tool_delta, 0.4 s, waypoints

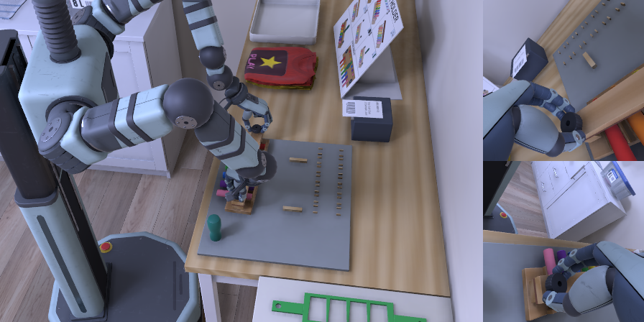R -48 1056 924, 0 100 -1, -50 0 86, 21, tips 12 22 104, 20 56 105, 6 57 105, -8 34 54. L 5 1056 1171, -1 100 0, -100 -1 -4, 22, tips 14 -21 104, 20 -55 105, 5 -55 105, -8 -34 54. Base. Camera 1908, -3 71 70, 100 4 0

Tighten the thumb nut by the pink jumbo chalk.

R498501500500500585484t502513497i499495499m499492498r500500496 L500499500501499584484t500482495i499508497m499509497r500500496 B500500500
